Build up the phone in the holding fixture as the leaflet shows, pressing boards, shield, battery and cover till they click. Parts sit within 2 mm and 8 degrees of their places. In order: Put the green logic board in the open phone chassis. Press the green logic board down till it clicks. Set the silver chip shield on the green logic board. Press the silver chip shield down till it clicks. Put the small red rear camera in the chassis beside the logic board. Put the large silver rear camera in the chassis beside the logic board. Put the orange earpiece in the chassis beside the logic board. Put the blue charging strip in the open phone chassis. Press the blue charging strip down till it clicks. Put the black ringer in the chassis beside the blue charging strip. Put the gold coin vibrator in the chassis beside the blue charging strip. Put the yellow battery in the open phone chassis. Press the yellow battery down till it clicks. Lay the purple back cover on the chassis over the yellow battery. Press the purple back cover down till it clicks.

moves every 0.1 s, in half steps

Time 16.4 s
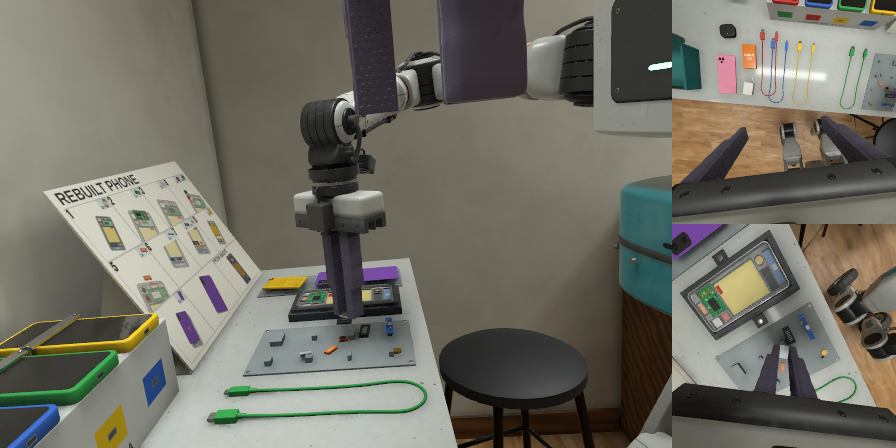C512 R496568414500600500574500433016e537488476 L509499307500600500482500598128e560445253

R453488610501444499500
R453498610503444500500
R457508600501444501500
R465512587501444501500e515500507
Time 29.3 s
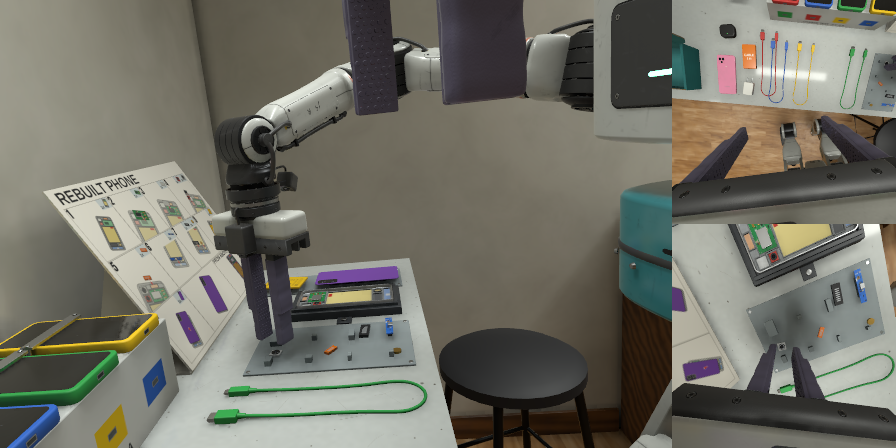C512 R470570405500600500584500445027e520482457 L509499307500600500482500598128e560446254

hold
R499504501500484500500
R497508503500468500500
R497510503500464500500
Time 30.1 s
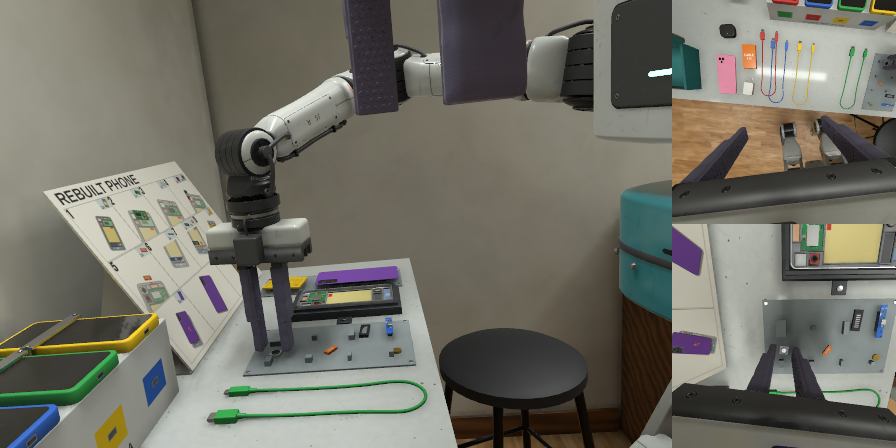C512 R469574406500600500598500481027e520485457 L509499307500600500482500598128e560446253

R500514500
R500510500
R500506500
hold
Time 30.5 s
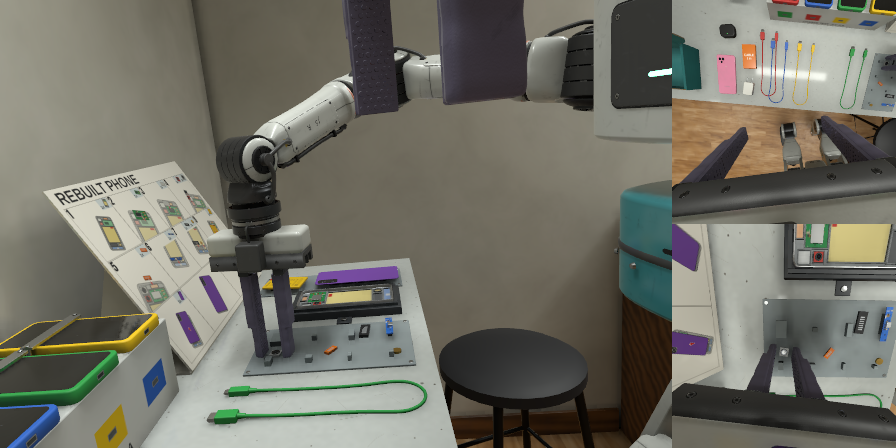C512 R469576406500600500598500481027e520486456 L509499307500600500482500598128e560446253

hold
R500500500500500500484
hold
hold
hold
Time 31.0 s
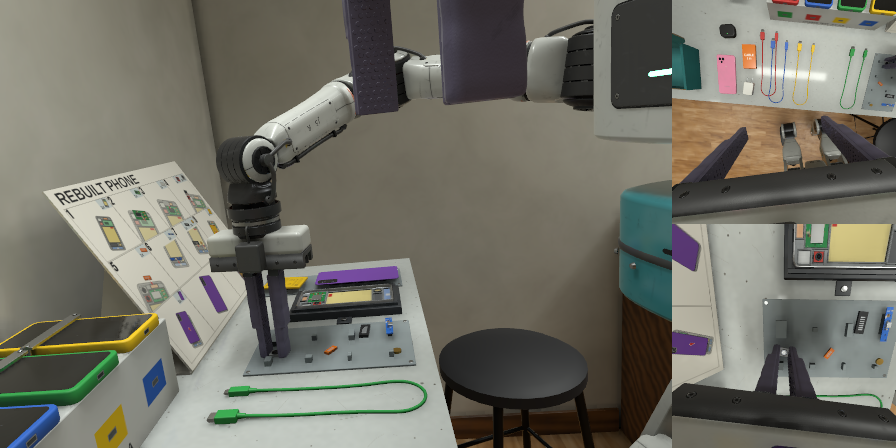C512 R469576406500600500598500481014e520486456 L509499307500600500482500598128e560446253

hold
hold
R500484500
R503468506
R508460531500496500500
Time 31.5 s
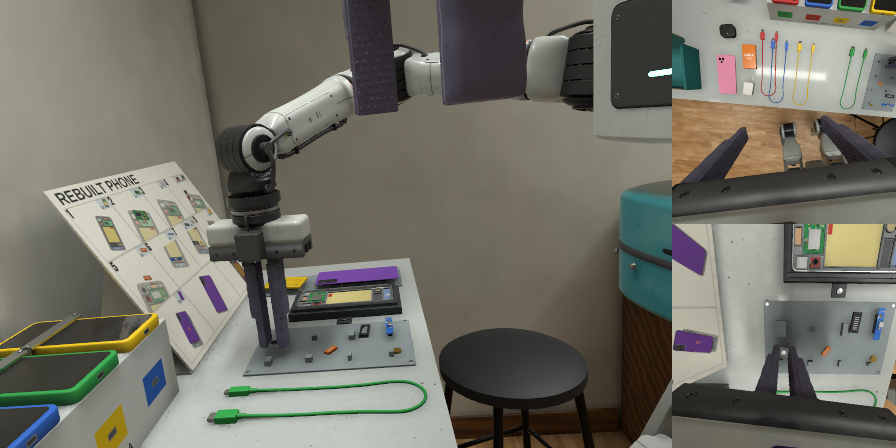C512 R469573406500600500598500481014e520484457 L509499307500600500482500598128e560446253

R516462563500494500500
R520470587499492499500
R524484599499490499500e558496560
R525500601501488499500
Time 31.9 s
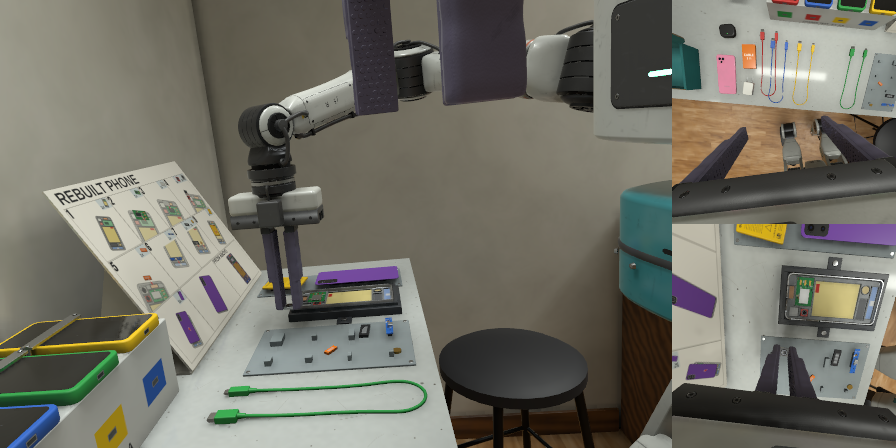C512 R474566427500600499599500489014e531483470 L509499307500600500482500598128e560446253

R524508594503488500500
R517514570501492499500
R511516545500494500500
R504512521
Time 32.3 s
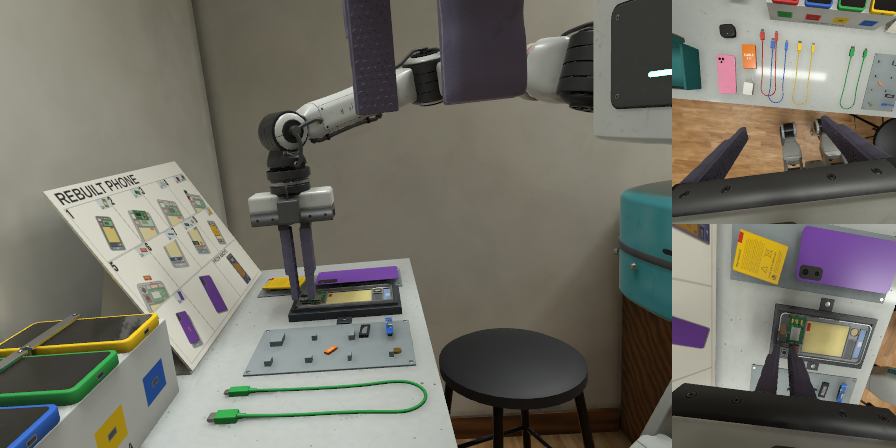C512 R477569440500600500600500495014e540486478 L509499307500600500482500598128e560446253

hold
R500500500
hold
hold
R500504500
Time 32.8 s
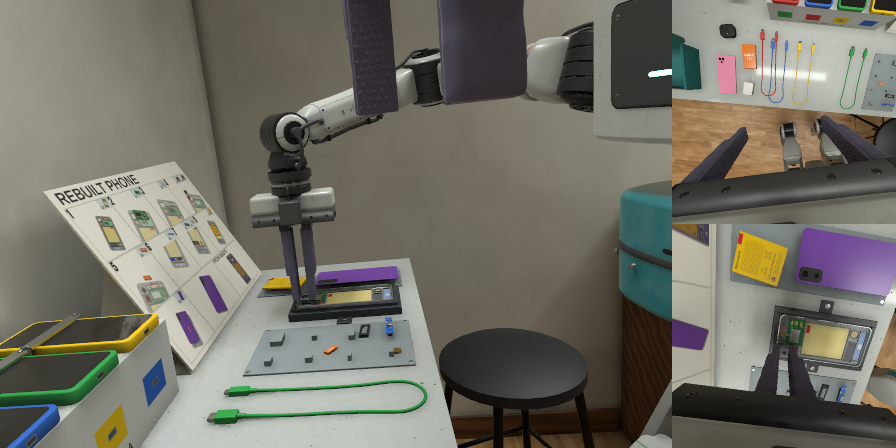C512 R477570441500600500600500495014e541486478 L509499307500600500482500598128e560446253

R500510500
R500510500
R500508500500500500510
R500504500500500500504
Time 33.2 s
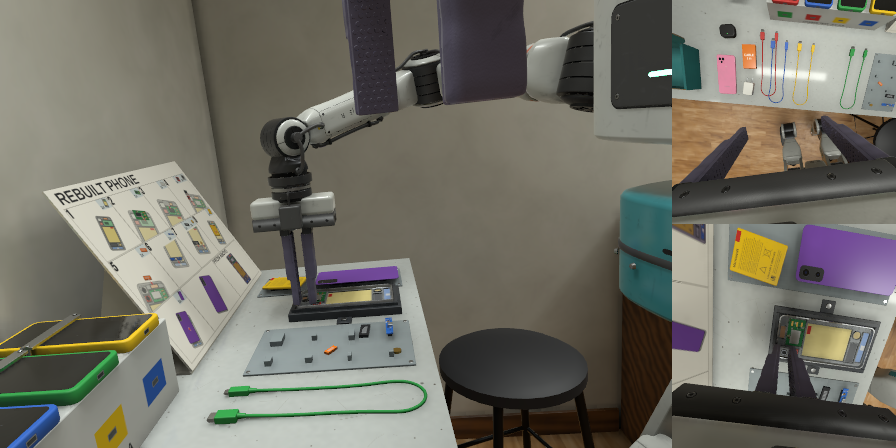C512 R477572441500600500600500495014e541486478 L509499307500600500482500598128e560446254

hold
hold
hold
hold
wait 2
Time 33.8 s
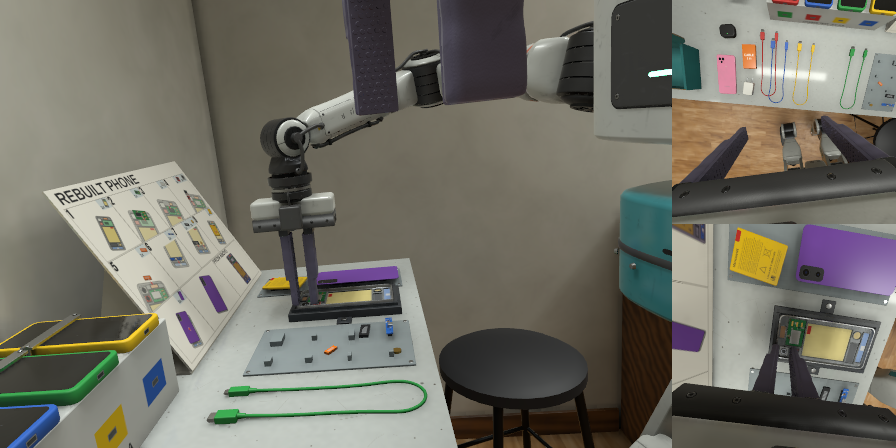C512 R477572441500600500600500495018e540486478 L509499307500600500482500598128e560446254

R500486500
R502474493500496500514
R512472463500476500500
R524476430501454499500
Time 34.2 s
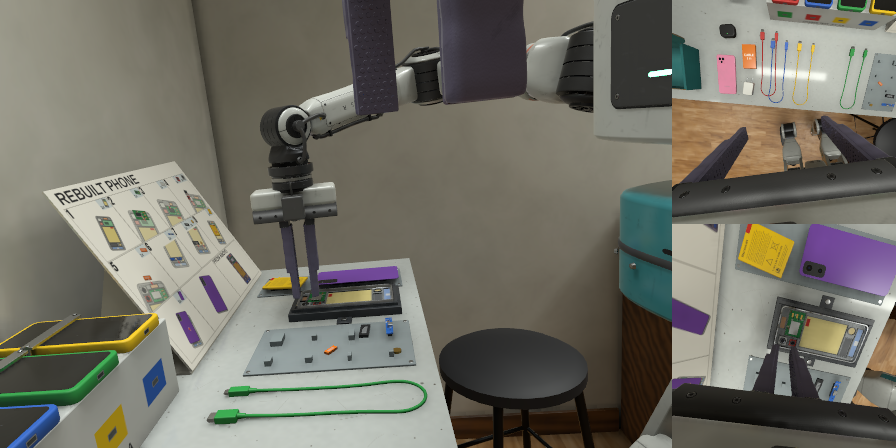C512 R478567437500600500600500503018e541485478 L510499307500600500482500598128e560446254

R534484400501436499500e473480478
R540496383500426500500
R539508388500422500500
R533518402499424499500
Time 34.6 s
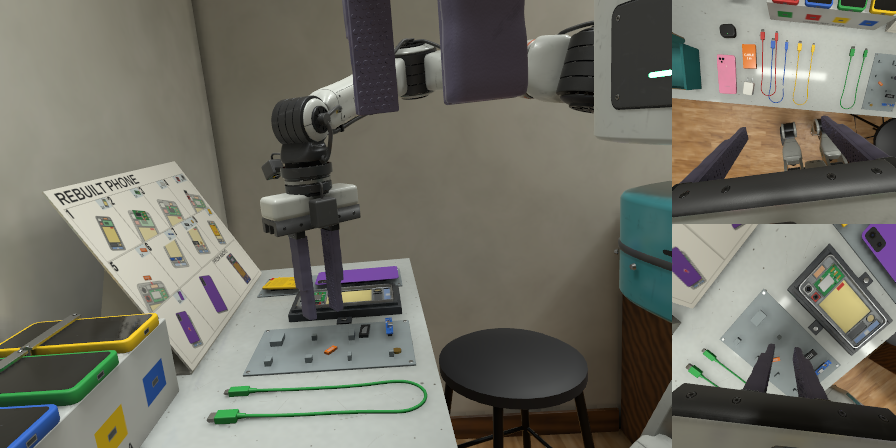C512 R487566414499600501584500554032e533482471 L510499307500600500482500598128e560446254

R522522431499438499500
R513520459499456499500
R507514482499478499500
hold
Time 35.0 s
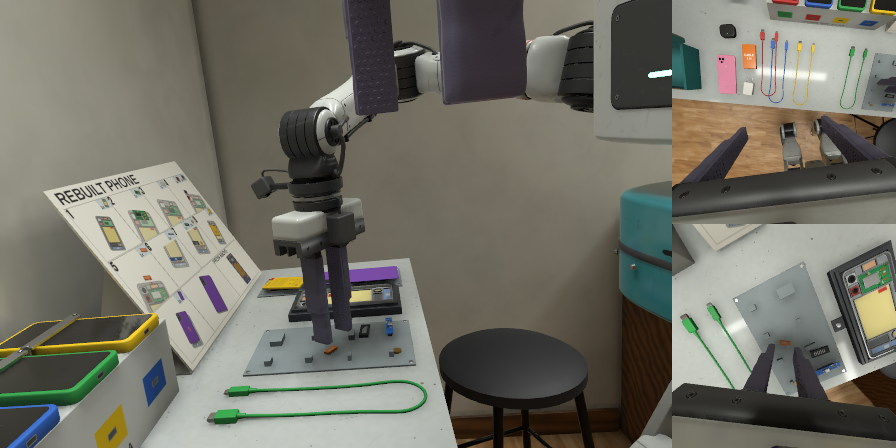C512 R490570403500600500560499580032e527483465 L509499307500600500482500598128e560446254

hold
hold
R500500500500500500500
R500502500
R499514501
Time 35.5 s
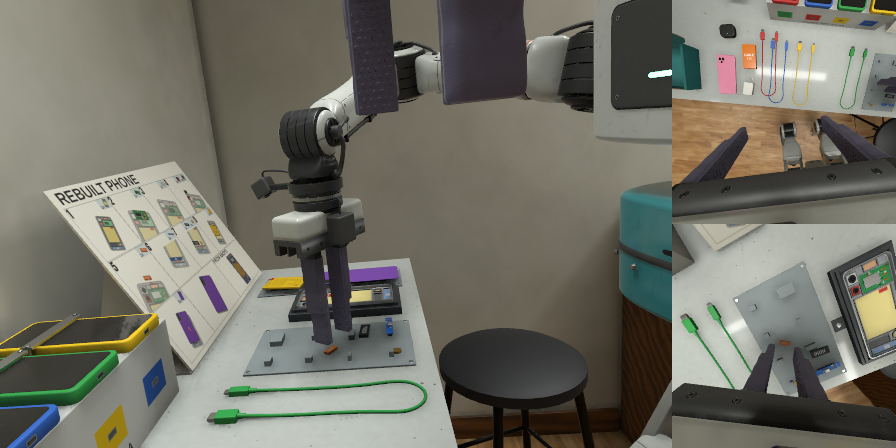C512 R490570403500600500560500580032e527483466 L509499307500600500482500598128e561446254

R499526501
R499526501
R500518500
R500512500e499498499
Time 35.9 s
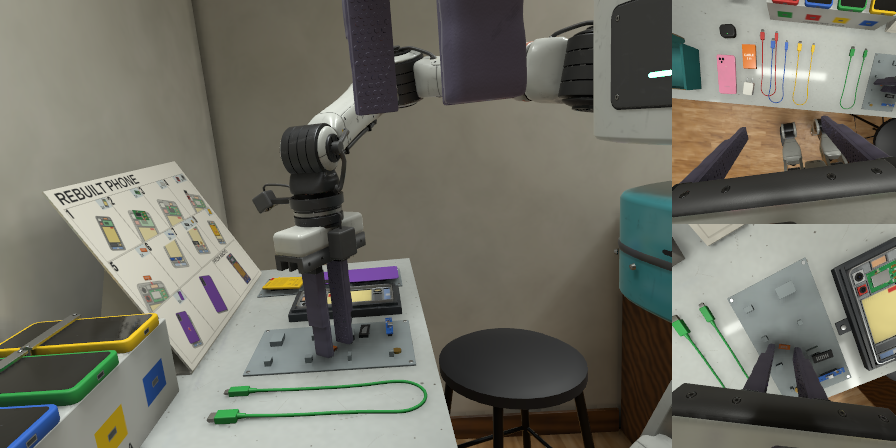C512 R490575403500600500560499580032e526485465 L509499307500600500482500598128e561446254

R500506500499500501500
hold
R500500500
hold
R500500500500500500484
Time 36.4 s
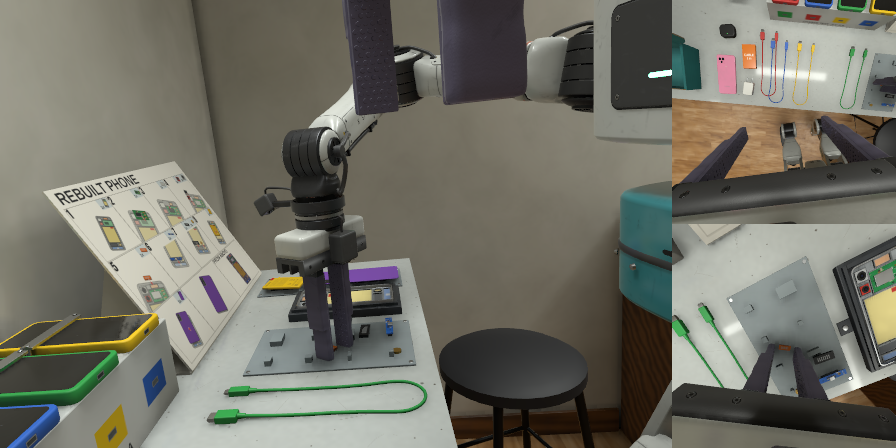C512 R490576403500600500560500580032e526485465 L509499307500600500482500598128e561446254

hold
hold
hold
hold
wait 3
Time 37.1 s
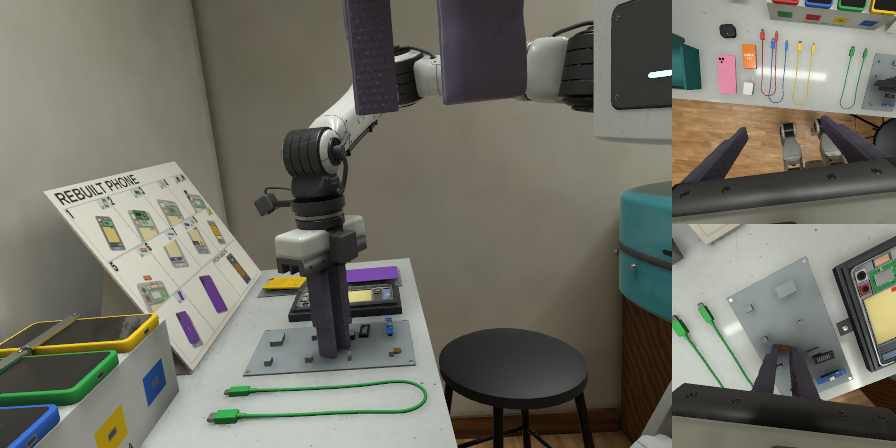C512 R490576403500600500560500580019e526485465 L509499307500600500482500598128e561446254

R500486500
R499470504500498500500
R494462528500488500500
R485464556500478500500
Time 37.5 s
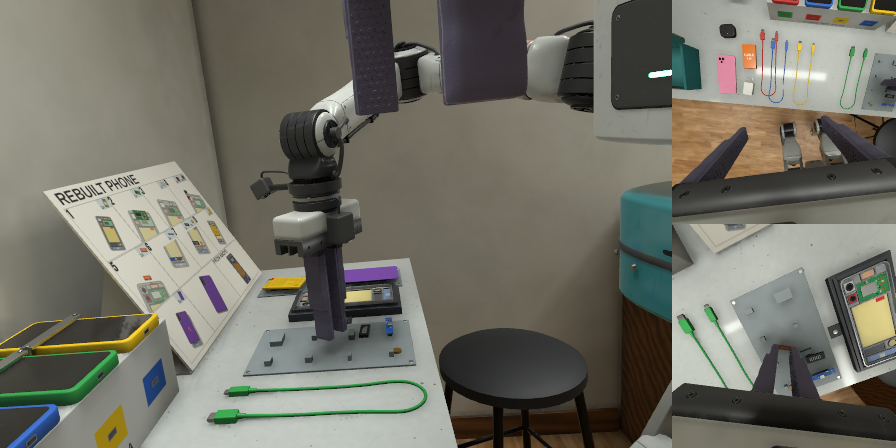C512 R489570408500600500555501583019e529484467 L509499307500600500482500598128e561446254

R477472586501470499500
R473480604501466499500
R471492611500464500500e549504539
R471500611501462501500
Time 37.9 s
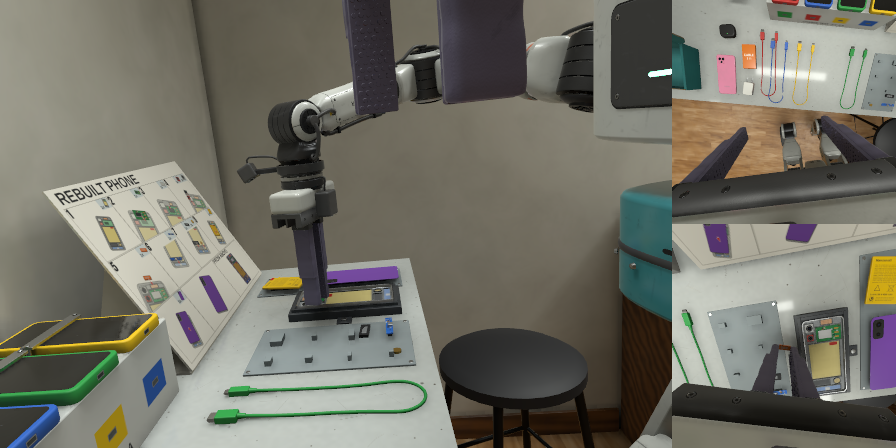C512 R484566427500600499535501593019e539485477 L509499307500600500482500598128e561446253

R474506603503462500500
R477512589503464500500
R483514563501470501500
R489514538501478501500
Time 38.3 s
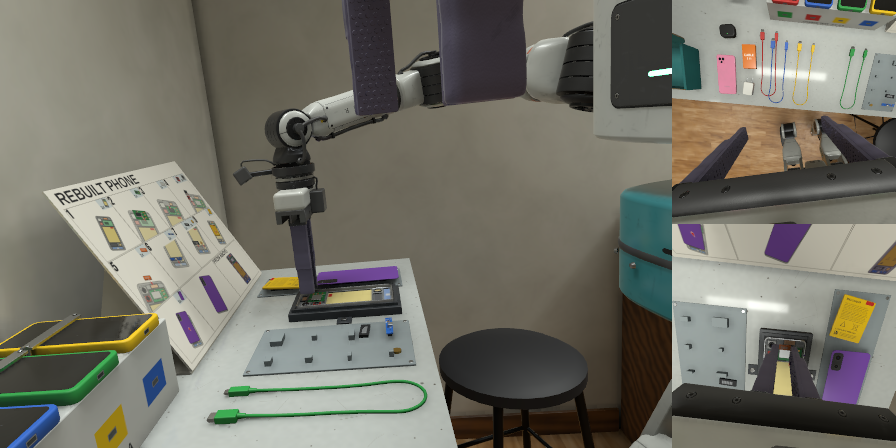C512 R478569447500600499508501600019e544487480 L509499307500600500482500598128e560446253

R495508518
hold
R500500500
hold
R500502500
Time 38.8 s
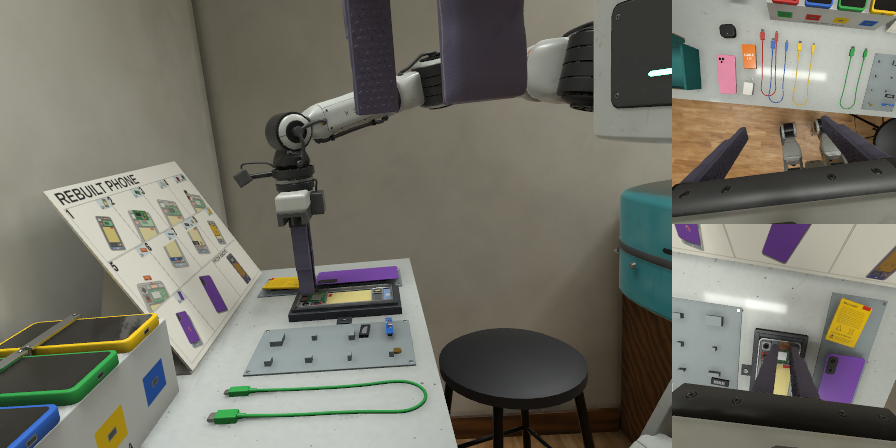C512 R478569449500600500505500600019e545488481 L509499307500600500482500598128e560446253

R500508500
R500514500
R499512499
R499508499500500500510
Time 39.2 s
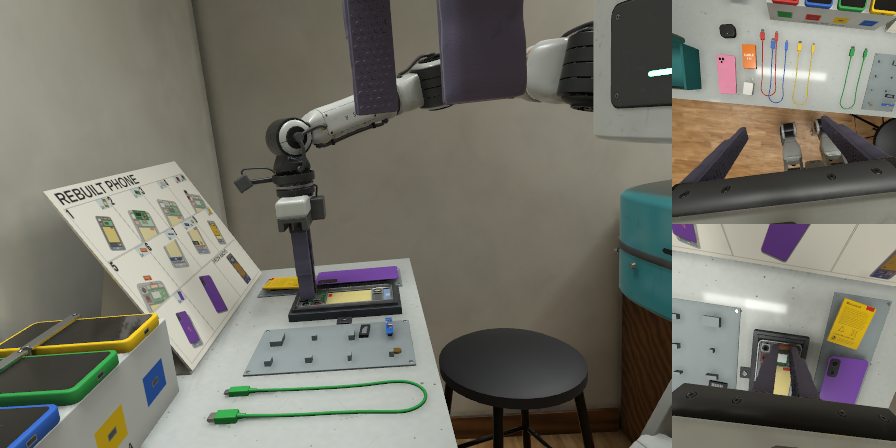C512 R478572449500600500505500600019e544488480 L509499307500600500482500598128e560446253

R500504500500500500504
hold
hold
hold
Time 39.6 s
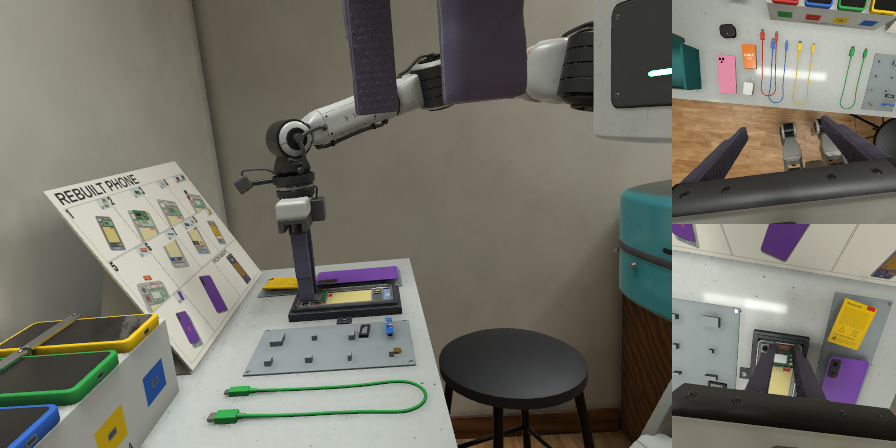C512 R478572449500600500505500600029e544488480 L509499307500600500482500598128e560446253

hold
hold
hold
R500486500
R503472497
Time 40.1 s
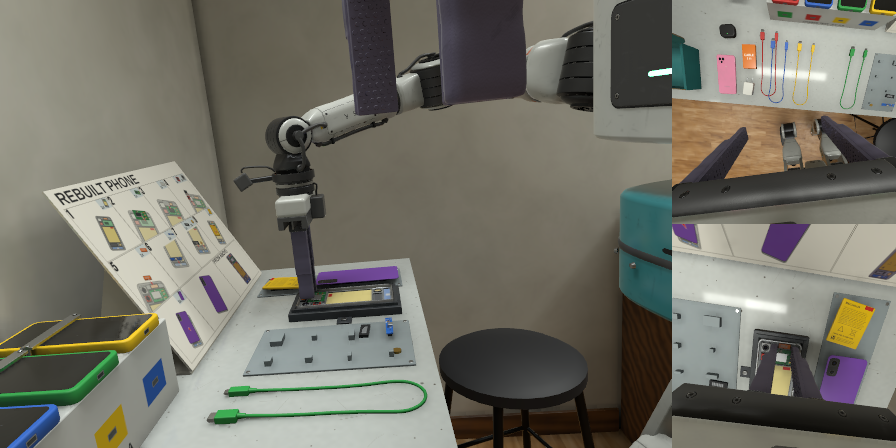C512 R478570449500600500505500600023e544488480 L509499307500600500482500598128e560446253

R520470478500500500497
R539474457
R556482437
R568488426
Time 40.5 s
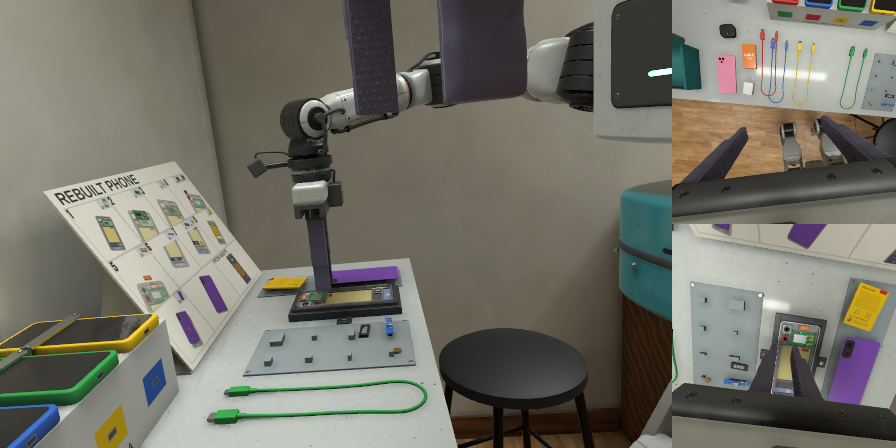C512 R488565438499600501505499600023e547488482 L509499307500600500482500598128e560446253

R573496421e504496501
R573502421e499490499
R566508428
R556512437
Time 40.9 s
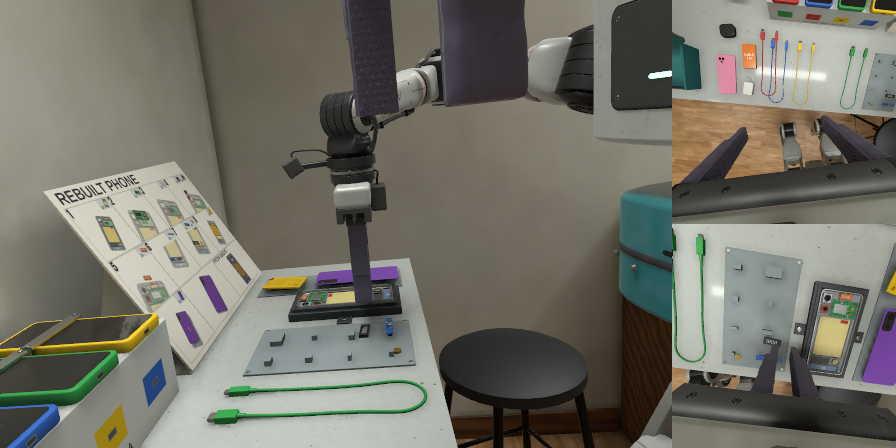C512 R503566422499600501506499600020e547486482 L510499307500600500482500598128e560446254

R540514455
R526512472
R512508486
hold
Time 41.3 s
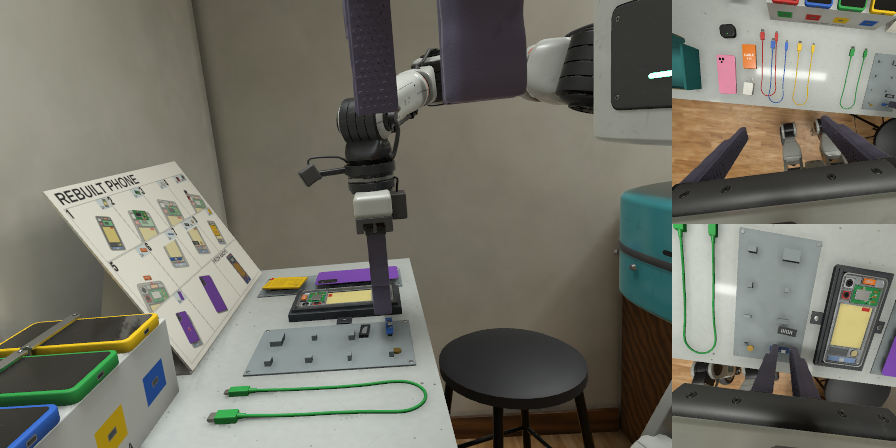C512 R508568416500600500506500600020e545486480 L509499307500600500482500598128e560446254

hold
R500500500
R500502500
R500514500
R500526500
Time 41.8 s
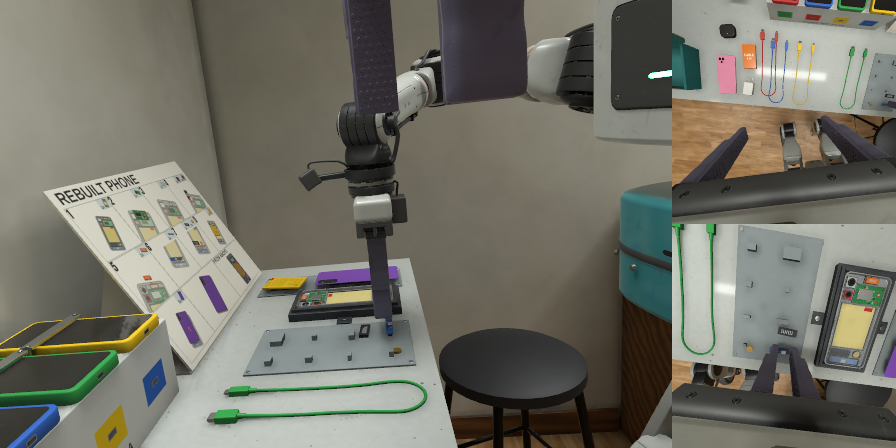C512 R508570416500600500505500600020e544487480 L510499307500600500482500598128e561446254

R500526500
R500520500
R500512500
hold
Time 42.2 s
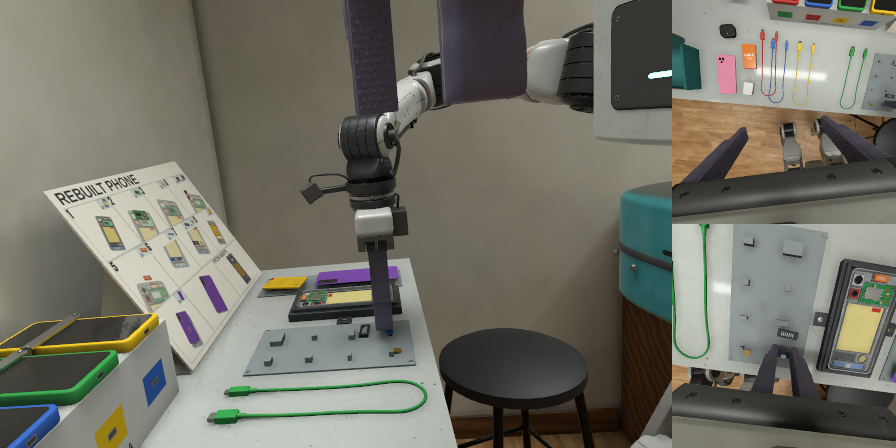C512 R508574416500600500505500600020e544488480 L509499307500600500482500598128e561446254

R500502500
R500500500500500500487
hold
R500500500
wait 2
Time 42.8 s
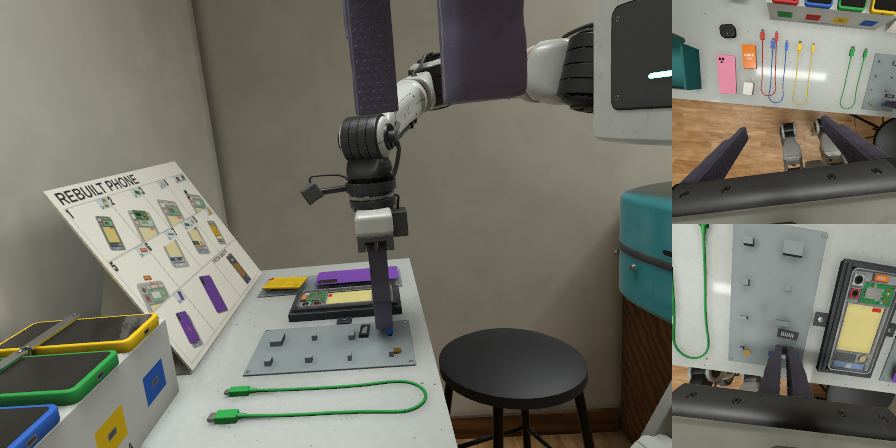C512 R508574416500600500505500600008e544488480 L509499307500600500482500598128e561446254

hold
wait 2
R501484501
R500470506
R501468527
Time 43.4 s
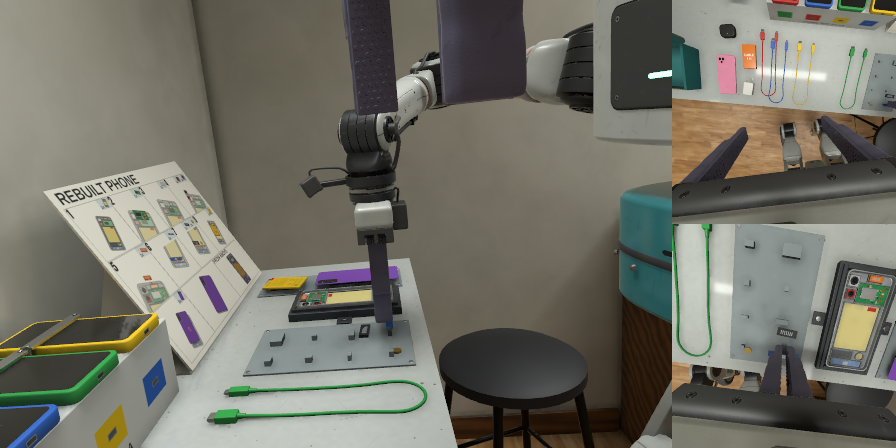C512 R508572417500600500505500600008e545487481 L509499307500600500482500598128e561446254

R503474552
R506484572
R506492584
R506502584
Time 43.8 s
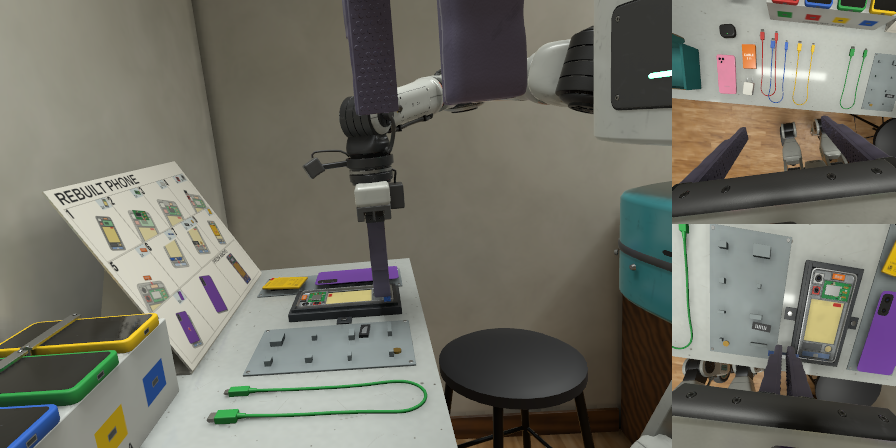C512 R509567429500600500505500600008e559491487 L510499307500600500482500598128e561446254

R506510578
R503514558
R501514535
R500508517
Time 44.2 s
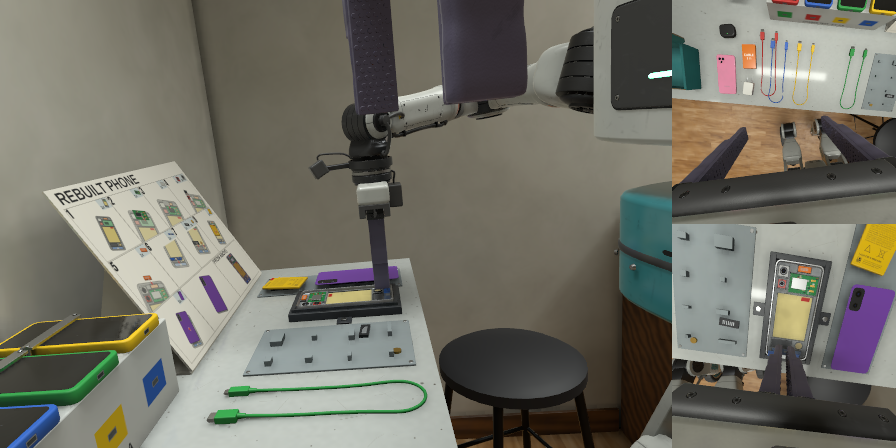C512 R510569444500600500505500600008e569495490 L510499307500600500482500598128e561446254

hold
hold
hold
R501508499
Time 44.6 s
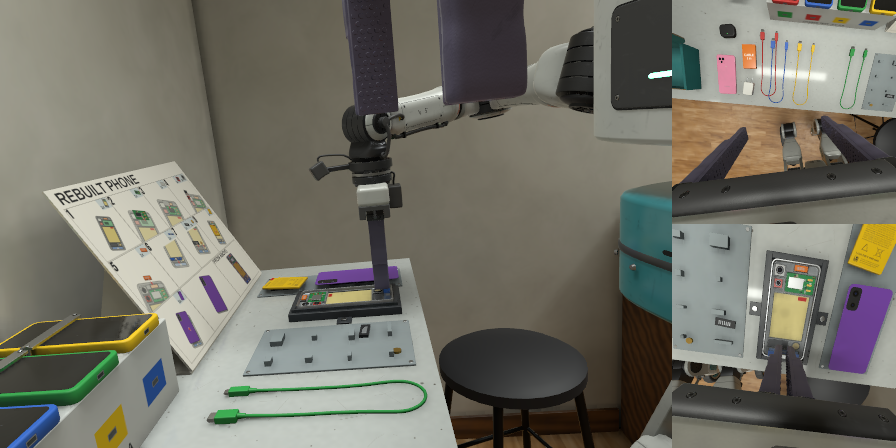C512 R510570445500600500505500600008e569495490 L509499307500600500482500598128e561446254

R501516499
R500514500
R500508500500500500504
hold
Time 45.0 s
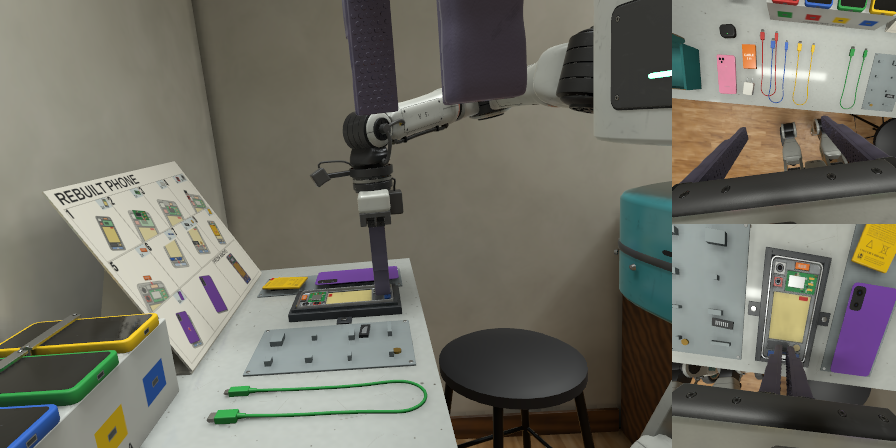C512 R510572445500600500505500600008e569495490 L509499307500600500482500598128e561446254

hold
hold
hold
hold
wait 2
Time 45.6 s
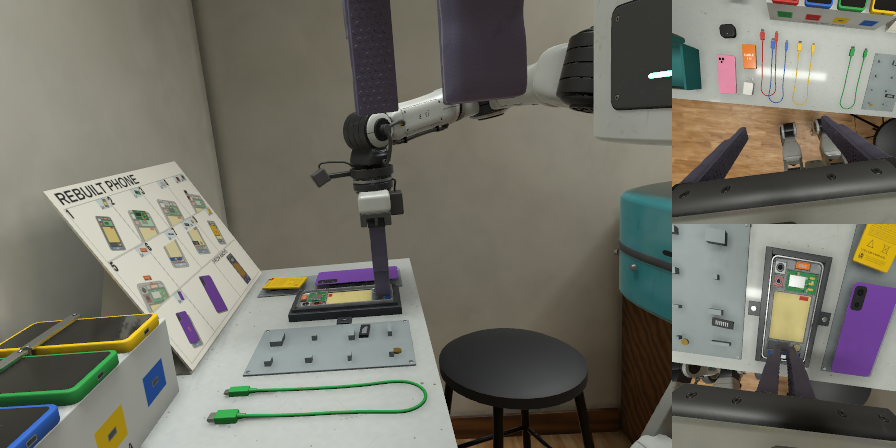C512 R510572445500600500505500600012e569495490 L509499307500600500482500598128e561446254

R499494501
R499488501
R500490500
R500494500
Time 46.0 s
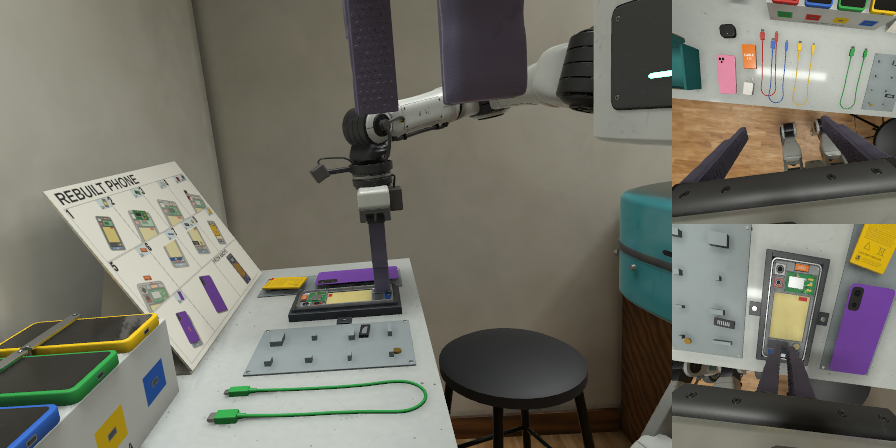C512 R510571445500600500505500600012e569495490 L510499307500600500482500598128e561446254

R500498500
hold
R500500500500500500488
hold
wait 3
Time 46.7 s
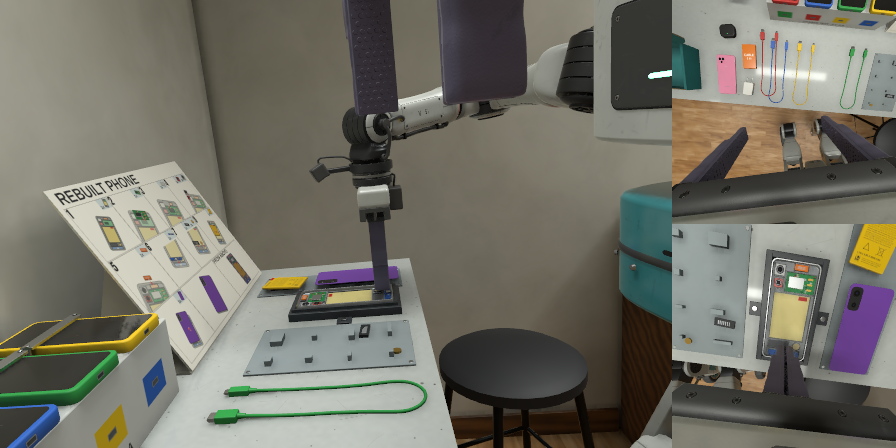C512 R510570445500600500505500600000e569495490 L509499307500600500482500598128e561446254

hold
R500502500
R500506500
R500512500
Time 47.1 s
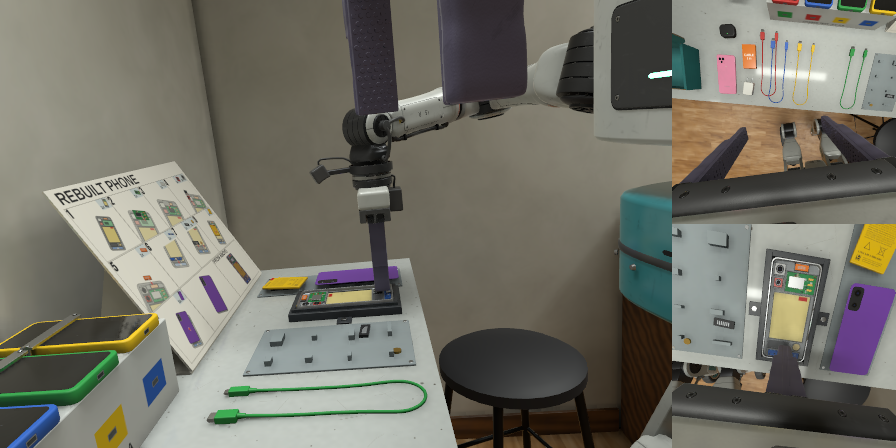C512 R510571445500600500505500600000e569495490 L509499307500600500482500598128e561446254

R500516500
R500516500
R501520499
R501526499
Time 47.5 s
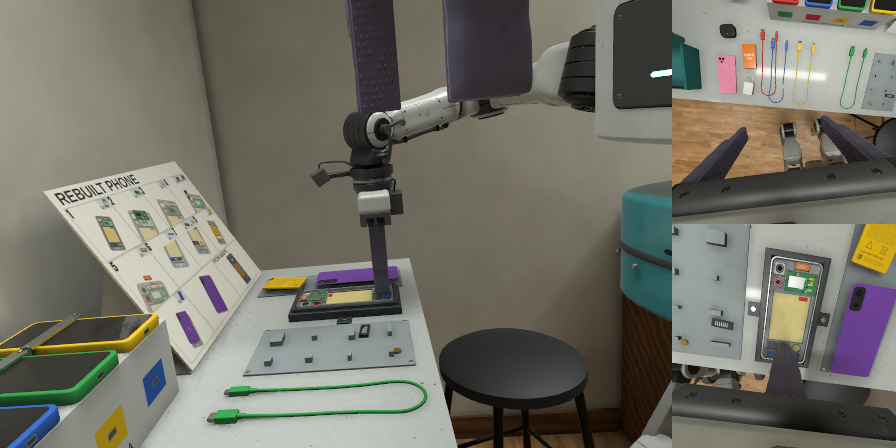C512 R510572445500600501505499600000e569495490 L510499307500600500482500598128e560446254

R501528499
hold
hold
R501500499
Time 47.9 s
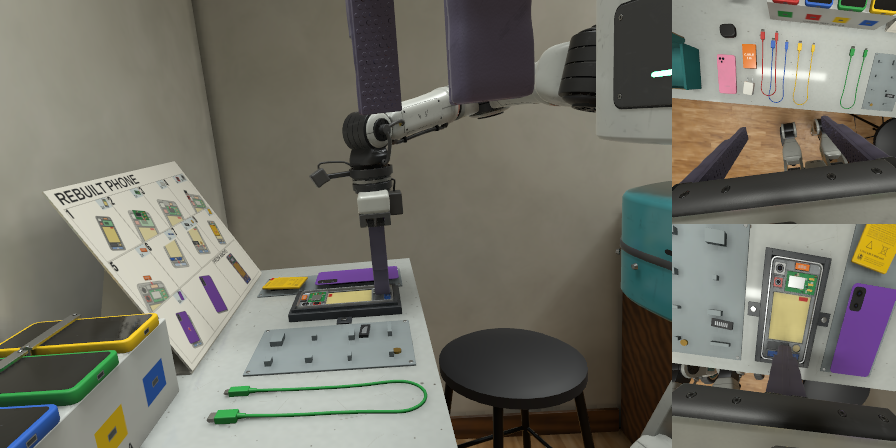C512 R510572445500600501505499600000e568495490 L510499307500600500482500598128e560446254

R500476494497500500540
R492466472499502501540
R484472446500504500540
R477486427500504500540e431470478
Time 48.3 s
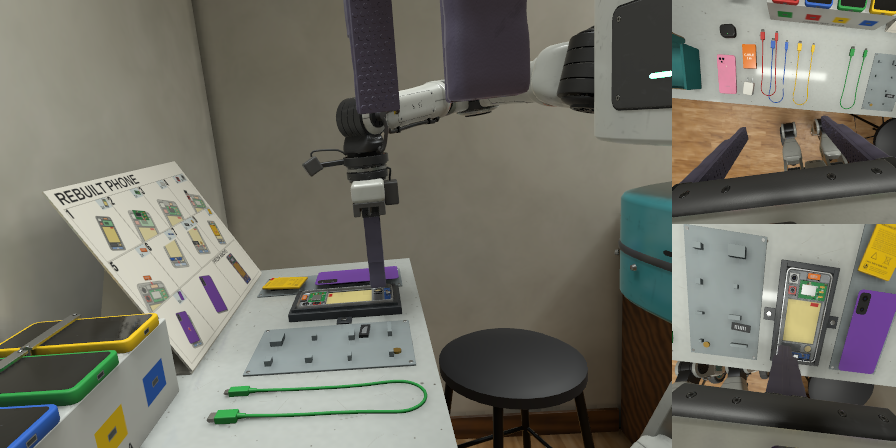C512 R507567437500600500507500600008e563493489 L510499307500600500482500598128e561446254

R476498420500506500540e423464472
R476504420499506501529
R477512425499506501500
R484516443
